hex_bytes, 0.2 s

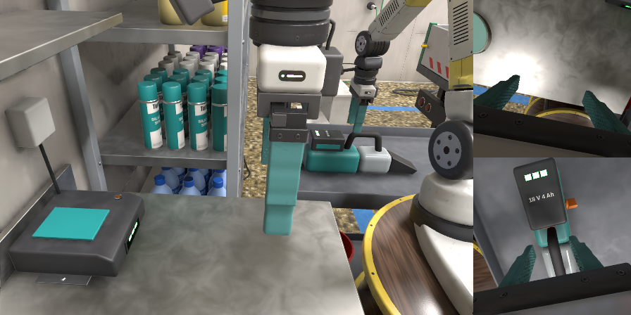R 400 468 1033, 0 100 0, 4 0 100, 60. L 44 201 293, 0 100 0, 5 0 100, 110. Camera 537, 1 50 86, 100 -2 0

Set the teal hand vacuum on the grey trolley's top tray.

80080363F80080080074B8007FC801800800800000
